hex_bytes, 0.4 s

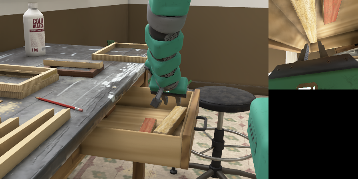R 134 342 1042, 22 72 66, -95 1 30, 31. Camera 432, 1 28 96, 100 -2 0

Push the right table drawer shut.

4876208805F88975D7CC9
